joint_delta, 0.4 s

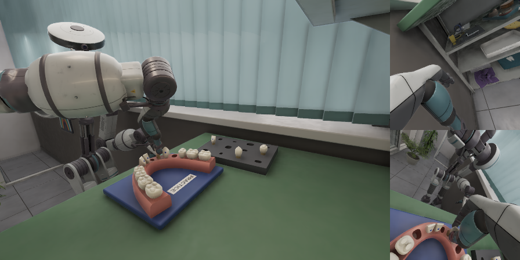R joints 106 56 -92 93 130 -93 -108, 610 -271 1187, 12 12 -99, -80 61 -2, 1, tips 22 43 153, 24 74 154, 9 56 78. L joints -17 3 -12 141 -10 -77 11, 353 126 846, 0 0 -100, -100 0 0, 119, tips 21 14 152, 30 -130 154, 6 -130 154. Torso joints 554. Base. Camera 933 -763 1423, -33 89 -30, 94 34 -4

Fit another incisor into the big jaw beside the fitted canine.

R483502499502489514495499t502513496i502489497m500500500 L502500500500500499500500i500500500m500500500 B500500500
